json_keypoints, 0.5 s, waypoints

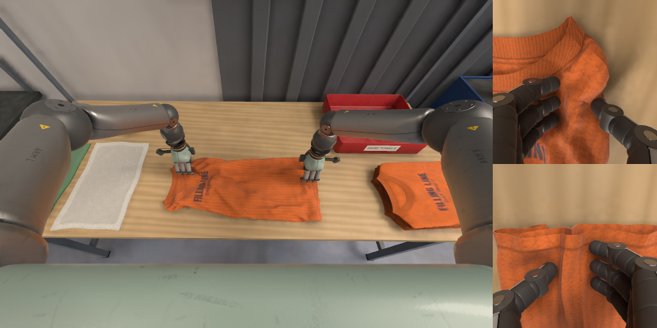R 564 -264 820, 0 0 -100, -100 0 0, 35, tips 0 -28 145, 23 24 146, 0 24 147, -23 24 147. L 599 261 819, 0 0 -100, 100 -1 0, 33, tips 0 27 145, 23 -25 147, 0 -23 147, -23 -24 146. Base. Head 0 57. Camera 124 0 1581, 54 0 -84, 0 -100 0
{"right": {"points": [563.0, -264.9, 939.6, 591.0, -264.5, 819.8, 536.2, -264.4, 819.5], "thumb": [0.0, -28.5, 144.7], "index": [23.0, 23.8, 146.4], "middle": [0.0, 24.0, 146.7], "ring": [-23.0, 24.1, 146.6]}, "left": {"points": [598.7, 260.6, 939.4, 625.1, 260.6, 819.4, 572.5, 261.0, 819.4], "thumb": [0.0, 26.9, 145.0], "index": [23.0, -24.5, 146.5], "middle": [0.0, -23.4, 146.6], "ring": [-23.0, -24.3, 146.5]}, "base": [0.0, 0.0, 0.000], "head": [0.000, 1.000]}

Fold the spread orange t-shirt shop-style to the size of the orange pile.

{"right": {"points": [562.9, -265.1, 936.8, 582.7, -264.9, 816.9, 543.5, -264.8, 816.8], "thumb": [0.0, -21.2, 144.7], "index": [23.0, 14.6, 146.4], "middle": [0.0, 14.9, 146.7], "ring": [-23.0, 15.2, 146.7]}, "left": {"points": [598.1, 260.9, 936.5, 615.8, 261.1, 816.4, 579.9, 261.3, 816.5], "thumb": [0.0, 18.5, 145.0], "index": [23.0, -15.6, 146.5], "middle": [0.0, -14.3, 146.6], "ring": [-23.0, -15.3, 146.5]}, "base": [-0.2, -0.2, 0.000]}
